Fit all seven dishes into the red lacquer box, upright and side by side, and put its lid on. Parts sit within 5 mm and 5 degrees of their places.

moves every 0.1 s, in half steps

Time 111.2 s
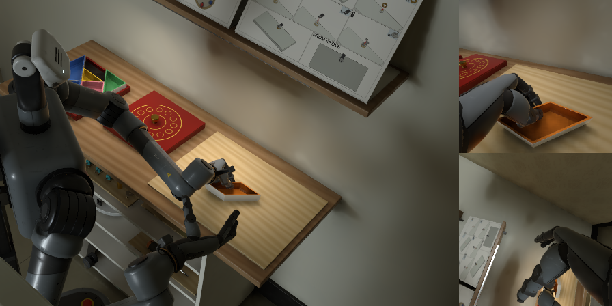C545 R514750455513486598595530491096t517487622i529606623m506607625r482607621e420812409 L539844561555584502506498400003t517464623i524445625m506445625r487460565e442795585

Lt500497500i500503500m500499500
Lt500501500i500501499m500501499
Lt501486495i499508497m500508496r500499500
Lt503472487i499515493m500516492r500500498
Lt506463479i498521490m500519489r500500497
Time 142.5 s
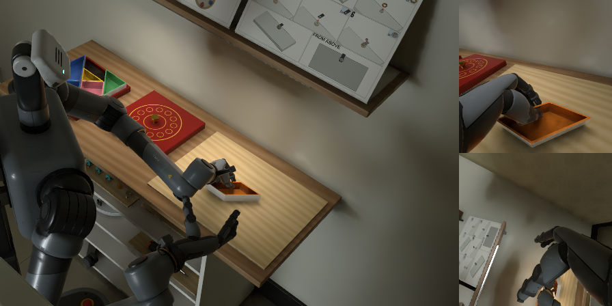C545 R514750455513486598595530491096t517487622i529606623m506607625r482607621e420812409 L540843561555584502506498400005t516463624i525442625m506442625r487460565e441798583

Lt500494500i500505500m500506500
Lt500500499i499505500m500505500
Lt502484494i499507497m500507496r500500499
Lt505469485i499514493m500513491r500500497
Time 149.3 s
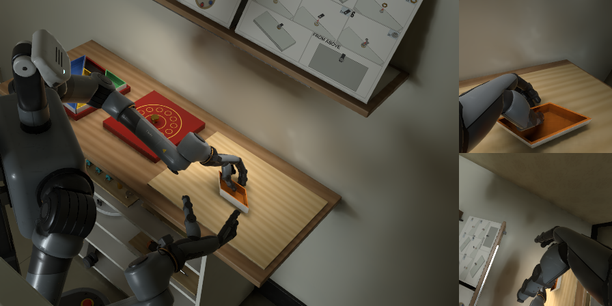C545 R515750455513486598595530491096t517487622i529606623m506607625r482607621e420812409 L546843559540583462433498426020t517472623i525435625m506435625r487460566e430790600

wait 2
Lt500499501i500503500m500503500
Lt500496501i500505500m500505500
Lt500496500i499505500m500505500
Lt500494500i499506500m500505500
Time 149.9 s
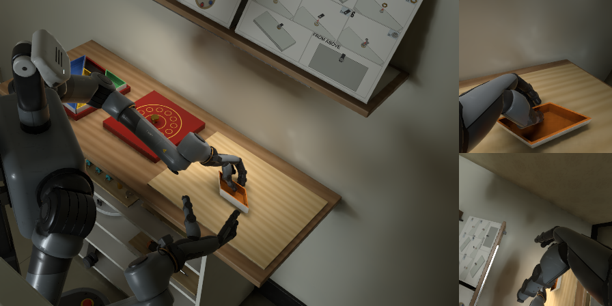C545 R515750455513486598595530491096t517487622i529606623m506607625r482607621e420812409 L546843559540583462433498426013t517469624i525439625m506440625r487460566e430790600

Lt500494500i499506500m500505500
Li499506500m500505500
Lt500495500i499506500m500505500
Lt500494500m500505500
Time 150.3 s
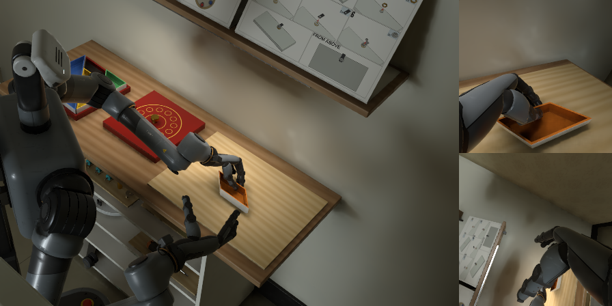C545 R515750455513486598595530491096t517487622i529606623m506607625r482607621e420812409 L546843559540583462433498426002t517464624i524445625m506445625r487460566e430790600

Lt501492497i500505498m500503498
Lt503477490i499512494m500510494r500500498
Lt505464480i498519490m500516489r500500497
Lt506461477i498521489m500518489r500500497
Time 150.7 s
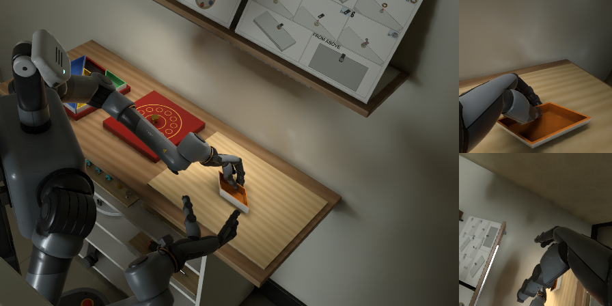C545 R515750455513486598595530491096t517487622i529606623m506607625r482607621e420812409 L546844559540583462433498426000t516461623i524447625m506447624r487459564e430790600

Li498522489r500500497
L498498501r500500497e502494504
L498490501m500518489r500500497
L500474500t506465481i498521490m500517490r500500497
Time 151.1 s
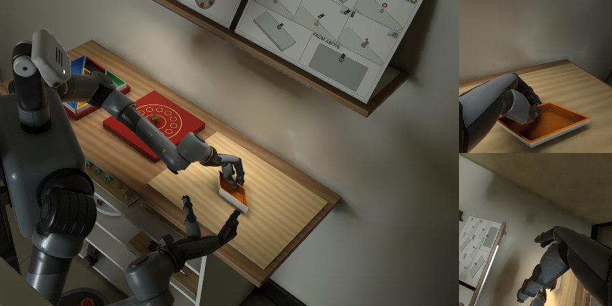C545 R515750455513486598595530491096t517487622i529606623m506607625r482607621e420812409 L545843559540583462433498426000t516460623i524447625m506447624r487459560e430789601

L500460500500498500500t505471486i499517492m500514492
L497452499500494500500t505473487m500513493r500499498
L496450502500490500500
L495458503500480500500t506469484i499518491m500515492r500499499e509492500
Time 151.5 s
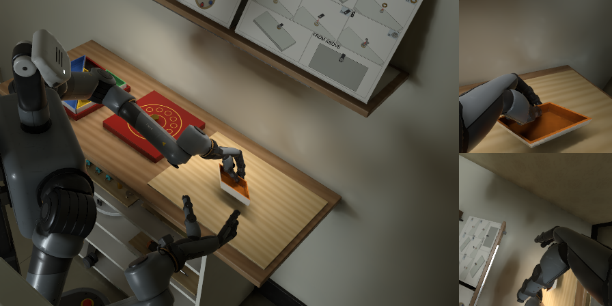C545 R515750455513486598595530491096t517487622i529606623m506607625r482607621e420812409 L545834559542583464436498423000t516461623i524447625m506447624r487459557e430787603

L491470500500470500500t506465481i498520490m500516490r500499499e514500491
L489480496500460500500t507462478i498522489m500518489r500499499e519512480
L488488497500452500500e525520468
L486496498500448500500e528524460
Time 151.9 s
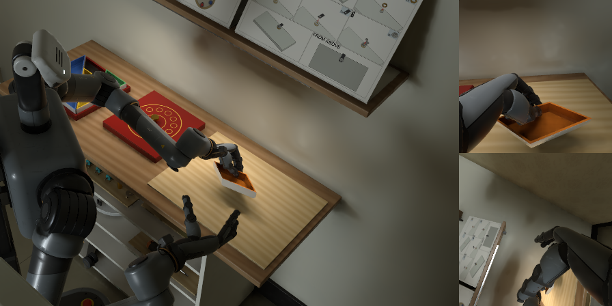C545 R515750455513486598595530491096t517487622i529606623m506607625r482607621e420812409 L543829560550583477460498408000t516460623i524447625m506447624r486457556e434789599

L487500500500448500500e529524455
L488506499500452500500e529522453
L490510498500458500500e528520456
L490512498500466500500e520516464
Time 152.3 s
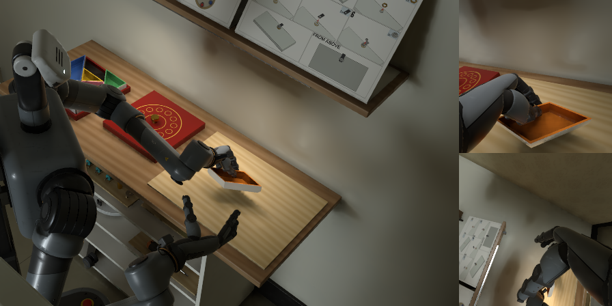C545 R515750455513487598595530491096t517487622i529606623m506607625r482607621e420812409 L541830561555583495495498400000t516460623i524447625m506447624r486457556e440793590

L493510499500476500500
L497510499500488500500
L500508500500496500500
L498504501
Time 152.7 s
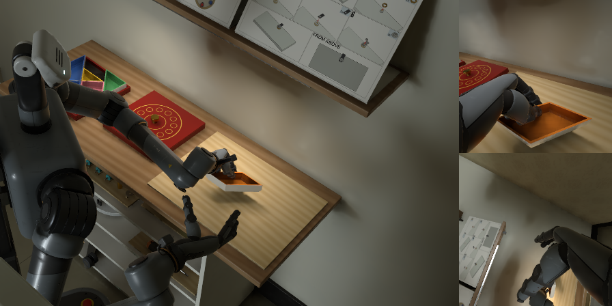C545 R515750455513487598595530491096t517487622i529606623m506607625r482607621e420812409 L540832561555583502506498400000t516460623i524447625m506447624r486457556e441795586

hold
hold
L500500500
hold
L500504500
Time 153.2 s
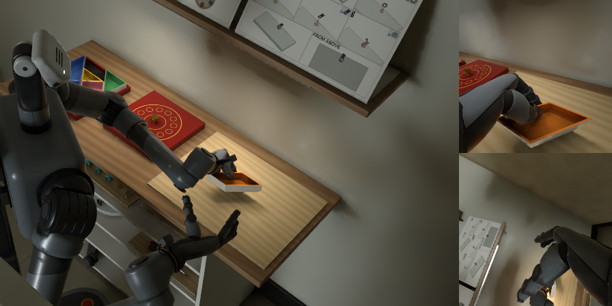C545 R515750455513486598595530491096t517487622i529606623m506607625r482607621e420812409 L540833561555583502506498400000t516460623i524447625m506447624r486457556e441795586

L500510500500498500500
L500522500504498498500
L502530499505500497500
L502534499503500496500
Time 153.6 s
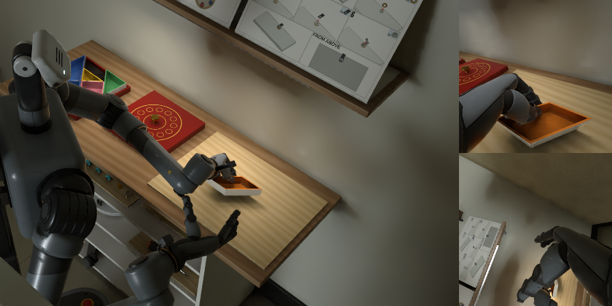C545 R515750455513486598595530491096t517487622i529606623m506607625r482607621e420812409 L540838561556582504507500400000t516460623i524447625m506447624r486457556e441796584

L501534502503500496500
L500528500
L500520500501500497500e501500497
L500514500
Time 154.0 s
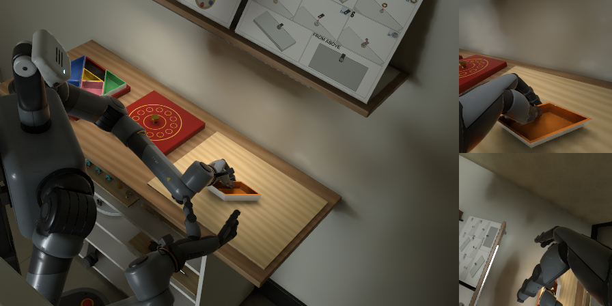C545 R515750455513487598595530491096t517487622i529606623m506607625r482607621e420812409 L541844561558581505507502400000t516460623i524447625m506447624r486457556e441798583

L500508500500500500500
hold
hold
L500500500t506471486i499518492m500514493
L498496501t502489497i499506498m500505498
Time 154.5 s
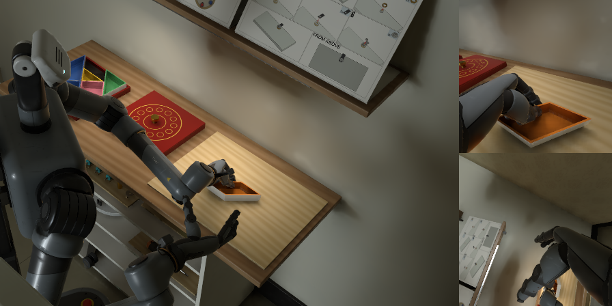C545 R515750455513486598595530491096t517487622i529606623m506607625r482607621e420812409 L541844561558582505507501400000t516461623i524447625m506447624r486457556e441798583

Lt500501500i500499500m500499500
Li500499500
L499498498t500501499i500498499m500498499
Lt500501499i500498499m500498499
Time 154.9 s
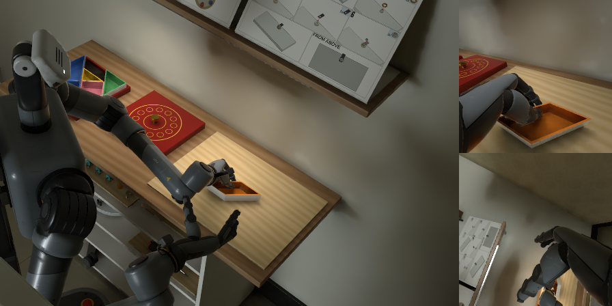C545 R515750455513486598595530491096t517487622i529606623m506607625r482607621e420812409 L540843561558581505507501400002t516463623i524445625m506445624r486457556e441798583

L500498500t500505500i501493500m500494500r500501502
L500496500t500509500i501489500m500491501r500501505
L500484500t500507500i501492500r500502506
L500470500t501504500r500502506
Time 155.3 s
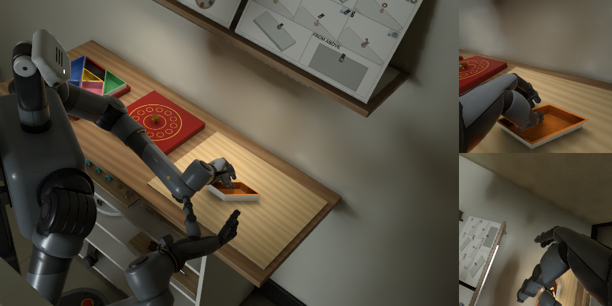C545 R515750455513486598595530491096t517487622i529606623m506607625r482607621e420812409 L540841561558581505507501400019t516471623i525435624m506436624r487459562e441798583

L500466500499500503500r500501505
L498468501495500504500r500500504
L498474501
L497486499496500502500
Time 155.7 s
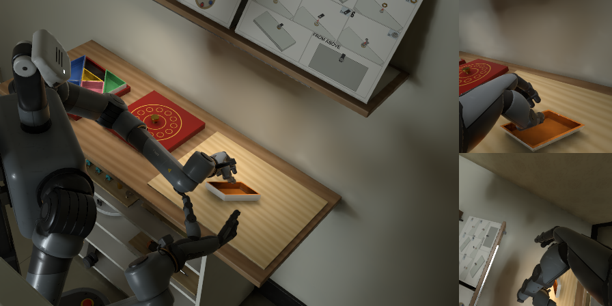C545 R515750455513486598595530491096t517487622i529606623m506607625r482607621e420812409 L540835561556583503507499400020t517472623i525435624m506435625r487460566e441796585

L498496501496500502500
L498502501497500504500
hold
hold
hold
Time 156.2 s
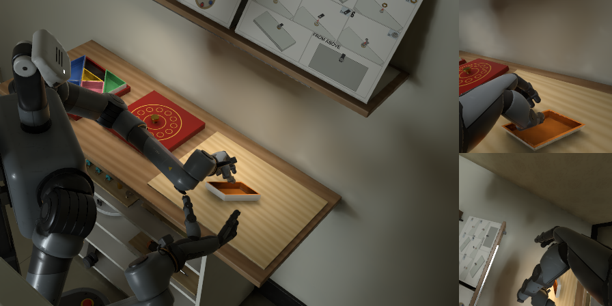C545 R515750455513486598595530491096t517487622i529606623m506607625r482607621e420812409 L540835561555584502507498400020t517472623i525435624m506435625r487460567e441796585

L500506500
L500512500e501498502
L500520500e502500499
L503526501e500504496
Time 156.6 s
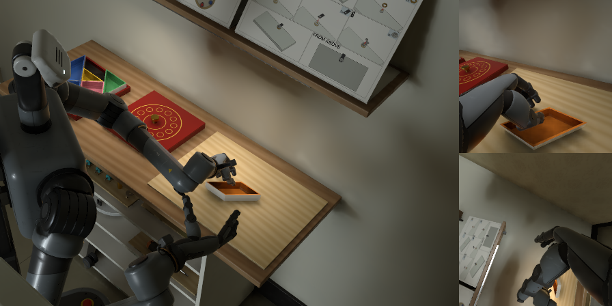C545 R515750455513486598595530491096t517487622i529606623m506607625r482607621e420812409 L540838561555584502507498400020t517472623i525435624m506435625r487460567e441796585

L500530500e498508492
L500530500502498499500e498506492
L500522500
L502514499
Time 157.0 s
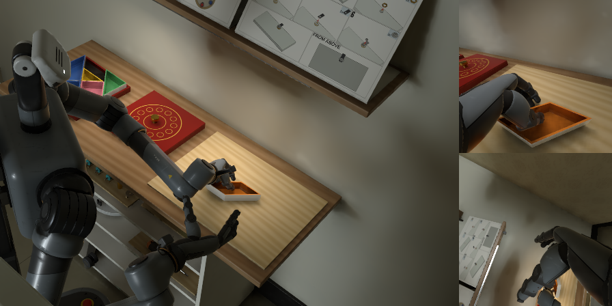C545 R515750455513487598595530491096t517487622i529606623m506607625r482607621e420812409 L540843561555583503508499400020t517472623i525435624m506435625r487460566e441797583

hold
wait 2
Lt500499500i500502500m500503500
Lt500496500i500504500m500505500
Li500504500m500505500
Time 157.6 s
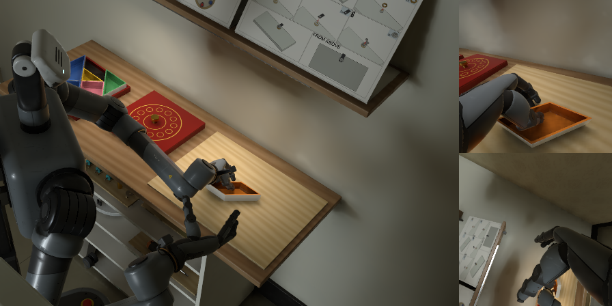C545 R514750455513486598595530491096t517487622i529606623m506607625r482607621e420812409 L540843561555584503508499400017t517471623i525436624m506438625r487460566e441797583

Li500504500m500505500
Lt500497500i500504500m500505500
Lt500497500i500505500m500505500
Lt500497500i500505500m500505500
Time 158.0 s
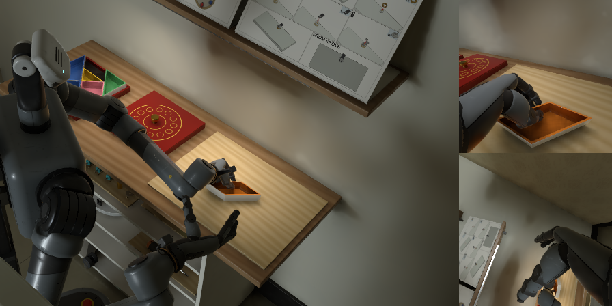C545 R514750455513486598595530491096t517487622i529606623m506607625r482607621e420812409 L540843561555584503508499400007t517467623i525441625m506444625r487460566e441797583

Lt500497500i500505500m500505500
Lt500497500i500505500m500500499
Lt500497500i500504500m500500499
L499504498t500498500i500501499
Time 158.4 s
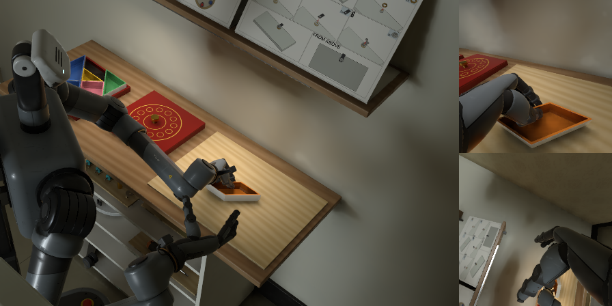C545 R514750455513486598595530491096t517487622i529606623m506607625r482607621e420812409 L540843561555584503508499400002t517464623i524446625m506445625r487460565e441797583

L499500498t501487495i499508496m500509496r500499500
L500492500t503473487i499515493m500516492r500500498
L500476500t506463479i498521490m500521488r500500497
L500460500499502498500t505469484i499517492m500516491r500500497
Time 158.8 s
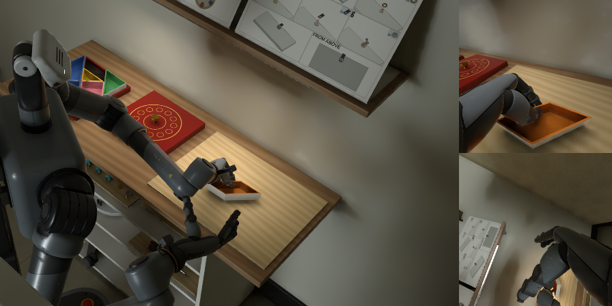C545 R515750455513487598595530491096t517487622i529606623m506607625r482607621e420812409 L540842561555584503508498400000t517461623i524448624m506448624r487459564e441797583

L500452500499506498500t504475488i499514494m500513493r500500497
L501452502500510500500t504473487i499515493m500514492r500500497
L504458503500520500500t505469484i499517492m500516491e495480531
R501500502 L507468501500530500500t506466481i498519490m500517489r500500497e488476539
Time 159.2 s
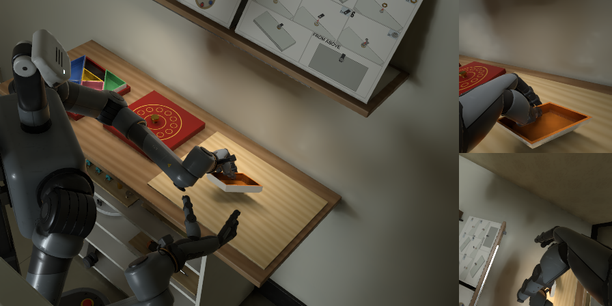C545 R515750455513486598595530491096t517487622i529606623m506607625r482607621e420812409 L541832561555583498499498400000t517461622i524447624m506448624r487459560e440794588

L509480500500540500500t506464480i498520490m500518489e478478546
L510490502500548500500r500499498e471478547
L512496501500552500500e467476547
L512498501497552499500e470474543
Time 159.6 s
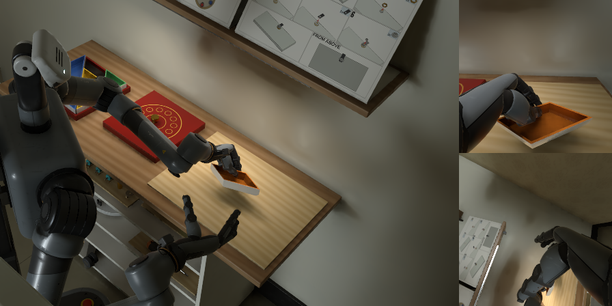C545 R515750455513486598595530491096t517487622i529606623m506607625r482607621e420812409 L543829560551584480466499406000t517461622i524448624m506448624r487459558e435789597

R499500498 L511504499497548499500r500499499e475478536
R499500498 L511506499500542500500e482482527
L509508500500532500500e488486517
L507510501497522499500e492490511
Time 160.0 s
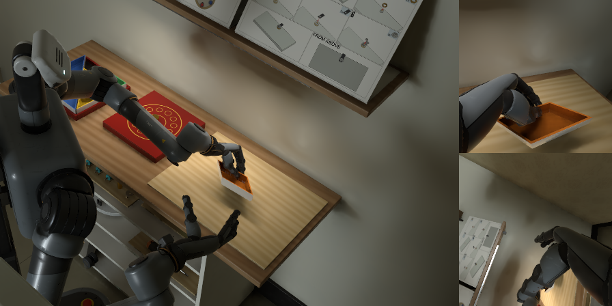C545 R515750455513486598595530491096t517487622i529606623m506607625r482607621e420812409 L545830560543583465439498421000t517461622i524448624m506448624r486458557e431785603

L502510499497514499500
L500508500
hold
hold
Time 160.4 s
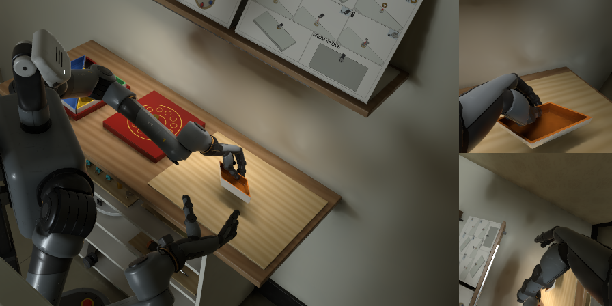C545 R515750455513486598595530491096t517487622i529606623m506607625r482607621e420812409 L545832559541583462434498425000t517461622i524448624m506448624r486458557e430785604

hold
L500504500
L500512500501500497500
L500522500502502495500
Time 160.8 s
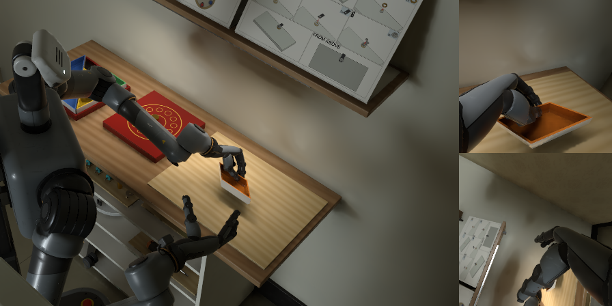C545 R515750455513486598595530491096t517487622i529606623m506607625r482607621e420812409 L545834559542583462434499425000t517461622i524448624m506448624r486458557e430786603

L500530500504502494500
L500534500504500494500
L501534497504500494500
L500530500502502495500
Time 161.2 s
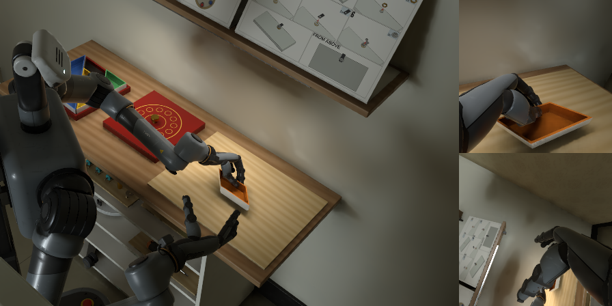C545 R515750455513487598595530491096t517487622i529606623m506607625r482607621e420812409 L546841559545582464433504426000t517461622i524448624m506448624r486458557e429790601

L500522500
L500514500
L498508501
L498504501
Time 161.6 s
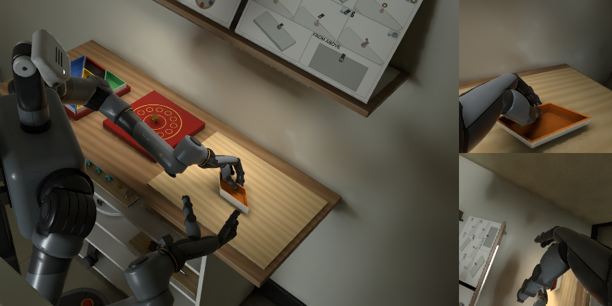C545 R515750455513486598595530491096t517487622i529606623m506607625r482607621e420812409 L546843559546581464433505426000t517461622i524447624m506448624r486458557e428792600

hold
hold
L500500500t503481492i499511495m500509495e504494503
L500496500t500499500i500501500m500501500e504492505
Lt500501500i500499500m500499500
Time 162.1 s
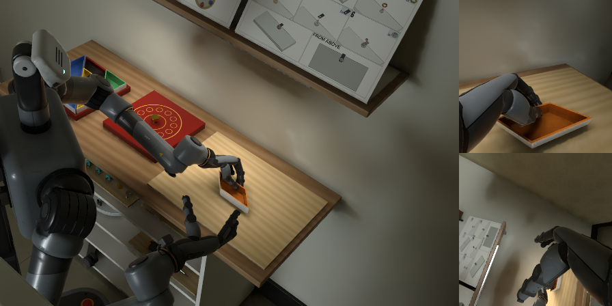C545 R515750455513486598595530491096t517487622i529606623m506607625r482607621e420812409 L546843559546581464433505426000t517462623i524447625m506448624r486458557e428791600

L498496501t500501500i500498500m500499500
Lt500501499i500498499m500498499
Lt500502500i500497500m500498500
Lt500508500i501491500m500489500r500501504
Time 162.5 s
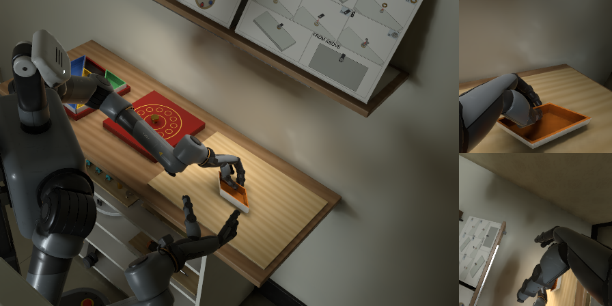C545 R515750455513486598595530491096t517487622i529606623m506607625r482607621e420812409 L546843559546581464433505426003t517465623i524444624m506445624r486458557e428791601

L500496500i501491500r500501505
L500484500t500505500r500501505
L500470500r500501505
L500466500497498504500r500501505
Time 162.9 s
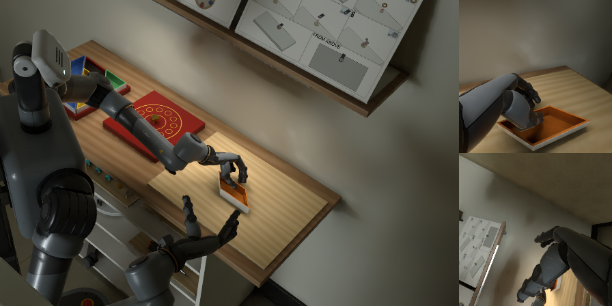C545 R515750455513486598595530491096t517487622i529606623m506607625r482607621e420812409 L546839559546581464433505426020t517471623i525435624m506435624r487459563e428790601

L500468500497498508500
L498474501497498508500
L498486501497500508500
L500496500498500505500
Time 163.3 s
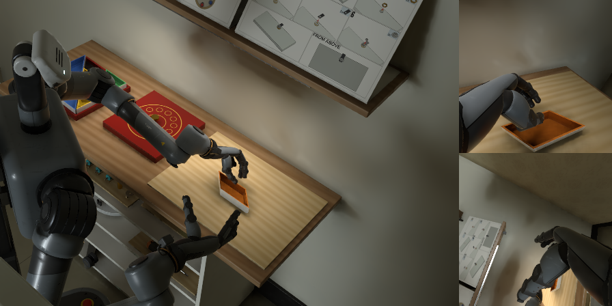C545 R515750455513486598595530491096t517487622i529606623m506607625r482607621e420812409 L545834559542583462434499425020t517472623i525435624m506435624r487460566e430787603

hold
L498504501
hold
hold
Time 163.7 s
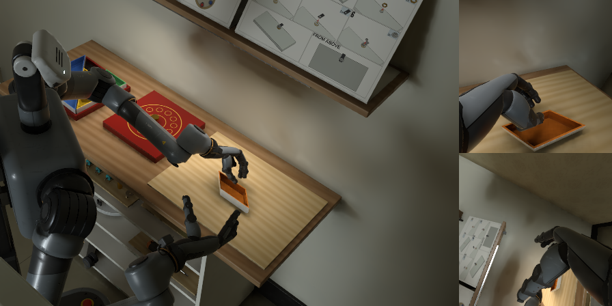C545 R515750455513486598595530491096t517487622i529606623m506607625r482607621e420812409 L545835559541583462434498425020t517472623i525435624m506435624r487460566e430787603

hold
L500504500
L500510500
L501520497e503502496
L501528497
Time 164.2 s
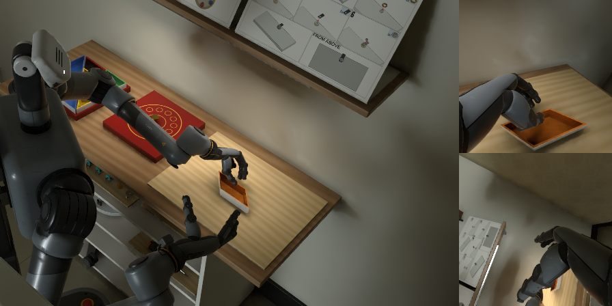C545 R515750455513487598595530491096t517487622i529606623m506607625r482607621e420812409 L545837559541583462434498425020t517472623i525435624m506435624r487460566e430787602

L502530499
L501532502
L500522500
L499514498
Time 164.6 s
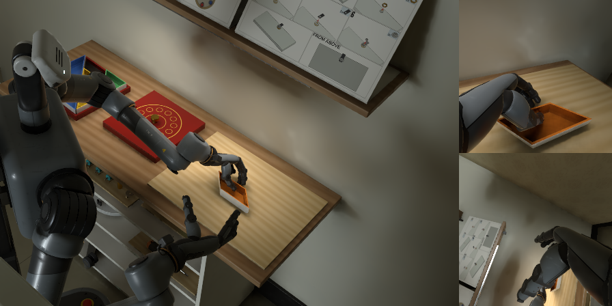C545 R515750455513487598595530491096t517487622i529606623m506607625r482607621e420812409 L545843559541583462434498425020t517472623i525435624m506435624r487460566e430790601

hold
Lr500500501
L500506500
hold
Lt500499500i500501500m500502500
Lt500497500i500503500m500505500
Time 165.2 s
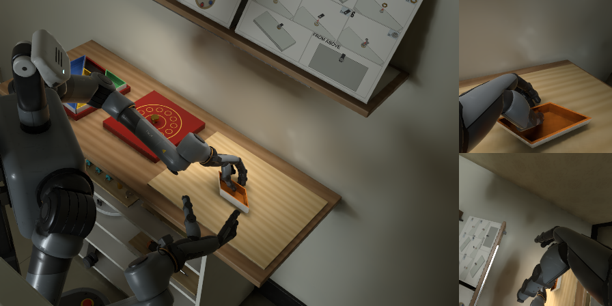C545 R515750455513486598595530491096t517487622i529606623m506607625r482607621e420812409 L546843559541583463434499425019t517471623i525436624m506436624r487460566e430790600

hold
Li500504500m500505500
Lt500498500i500504500m500505500
Lt500498501m500505500
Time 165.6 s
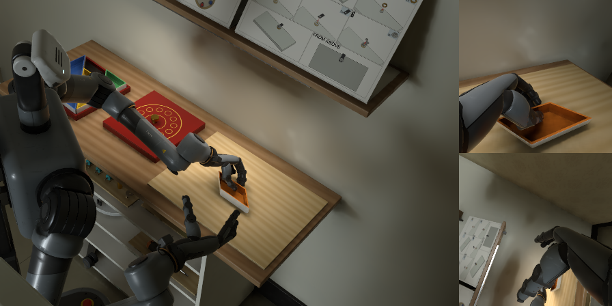C545 R515750455513486598595530491096t517487622i529606623m506607625r482607621e420812409 L546843559541583463434499425010t517468623i525440624m506443625r487460566e430790600

Lt500497501i500504500m500505500
Lt500497500i500504500m500505500
Lt500495500i500504500m500504500
Lt500495500i500504500m500500499
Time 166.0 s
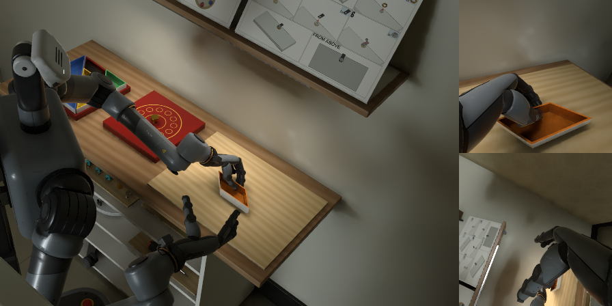C545 R515750455513486598595530491096t517487622i529606623m506607625r482607621e420812409 L546843559541583463434499425002t517464624i524445624m506446625r487460566e430790600

Lt500495500i500504500m500499499
Lt500499499i500499500m500502499
Lt502485494i499507497m500510496r500500499
Lt504471486i499514493m500517492r500500497
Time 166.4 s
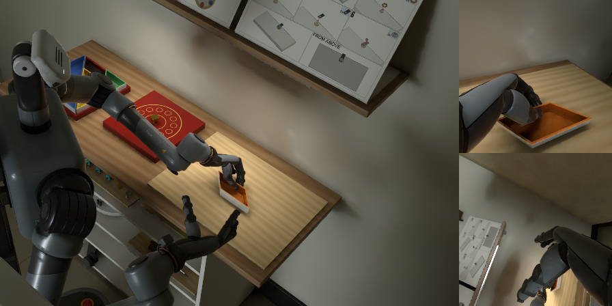C545 R515750455513486598595530491096t517487622i529606623m506607625r482607621e420812409 L546843559541583463434499425000t517462623i524447624m506447624r487459565e430790600

Lt506462478i498520490m500521488
L498498501r500500497
L498490501t506463479r500500497
L500474500t506466482i499517492m500518489
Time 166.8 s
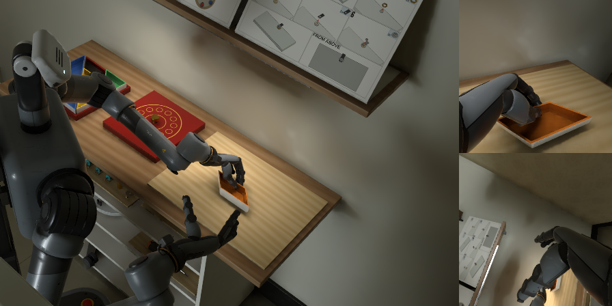C545 R515750455513487598595530491096t517487622i529606623m506607625r482607621e420812409 L545842559541583462434498425000t516461623i524447624m506448624r487460561e430790601

L500462500500498500500t505472487i499513494m500515492r500500497
L497452499500494500500t504474488m500514492e505478511
L496450500500488500500t505470485i499515493m500516491r500499497
L494458501500480500500t506467482i499517492m500518489
